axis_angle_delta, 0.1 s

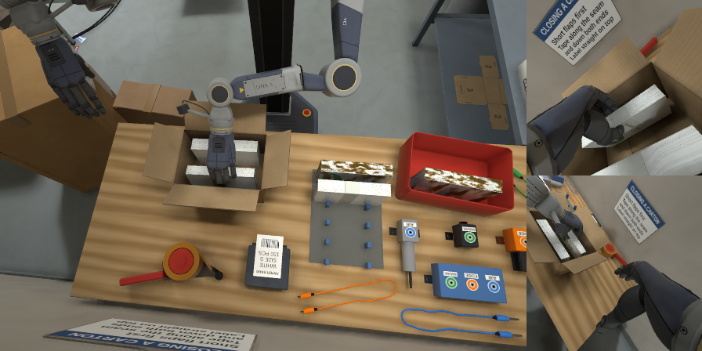R 404 -416 326, 0 0 -100, 90 43 0, 96, tips 15 -12 123, 21 106 124, 4 106 125, -13 107 122, -28 104 102. L 533 -122 125, 17 -1 -98, -98 3 -17, 25, tips 15 -26 124, 21 -66 125, 4 -66 125, -12 -66 121, -28 -64 109. Base. Camera 811 64 926, -32 -7 -94, -6 100 -5

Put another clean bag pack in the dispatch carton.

right position: 0.0 0.0 0.0
left position: 0.0 0.0 0.0; gripper: 1.1; thumb: 0.0 0.1 0.0; index: 0.0 0.1 0.0; middle: 0.0 0.1 0.0; ring: 0.0 0.0 0.1; little: 0.0 0.0 0.0
base: 0.0 0.0 0.0
